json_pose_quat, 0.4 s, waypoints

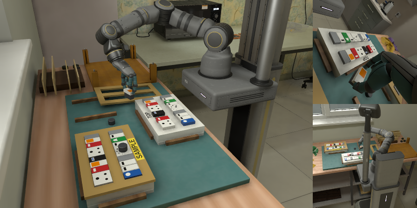R 468 68 912, 0 -1 -100, -37 93 -1, 25, tips 13 13 104, 13 63 105, 6 38 54. Base. Camera 681 949 1321, -30 -83 -46, -94 34 0
{"arm": {"position": [0.468, 0.068, 0.912], "rotation": [0.001, -0.190, 0.982, -0.005], "gripper": 0.025, "thumb": [0.013, 0.013, 0.104], "index": [0.013, 0.063, 0.105], "middle": [0.006, 0.038, 0.054]}, "base": [0.000, 0.000, 0.000]}

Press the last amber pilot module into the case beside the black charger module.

{"arm": {"position": [0.454, 0.096, 0.916], "rotation": [0.003, 0.001, 1.000, -0.002], "gripper": 0.009, "thumb": [0.014, 0.029, 0.102], "index": [0.015, 0.048, 0.102], "middle": [0.006, 0.037, 0.054]}}
